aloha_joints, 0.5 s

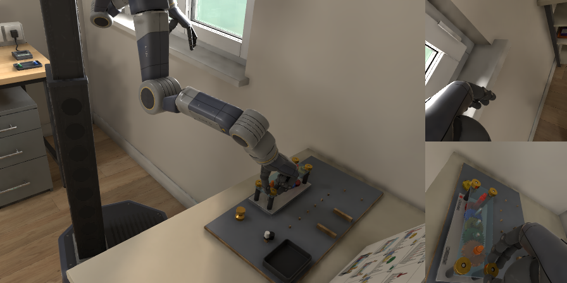R joints 78 22 -11 71 38 -78 -70, 322 -566 90, -1 0 -100, 100 -1 -1, 14, tips 16 32 124, 23 62 125, 6 61 124, -10 41 57, -22 41 52. L joints -92 -39 77 137 34 -93 20, 314 178 253, -16 6 -98, -93 34 17, 96, tips 15 12 123, 21 -106 124, 4 -106 125, -13 -107 122, -28 -104 102. Torso joints 733. Base. Camera -163 -1142 671, 39 76 -53, 91 -41 8
[-1.600, -0.682, 1.345, 2.385, 0.595, -1.615, 0.345, 1.00, 0.015, 0.012, 0.123, 0.021, -0.106, 0.124, 0.004, -0.106, 0.125, -0.013, -0.107, 0.122, -0.028, -0.104, 0.102, 1.362, 0.382, -0.188, 1.231, 0.661, -1.365, -1.222, 0.15, 0.016, 0.032, 0.124, 0.023, 0.062, 0.125, 0.006, 0.061, 0.124, -0.010, 0.041, 0.057, -0.022, 0.041, 0.052, 0.733, 0.000, 0.000, 0.000]

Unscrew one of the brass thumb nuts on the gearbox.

[-1.600, -0.682, 1.345, 2.386, 0.594, -1.616, 0.346, 1.00, 0.015, 0.012, 0.123, 0.021, -0.106, 0.124, 0.004, -0.106, 0.125, -0.013, -0.107, 0.122, -0.028, -0.104, 0.102, 1.283, 0.224, -0.146, 1.424, 0.442, -1.144, -0.733, 0.20, 0.016, 0.030, 0.124, 0.022, 0.064, 0.125, 0.006, 0.064, 0.124, -0.009, 0.040, 0.057, -0.022, 0.040, 0.052, 0.733, 0.000, 0.000, 0.000]
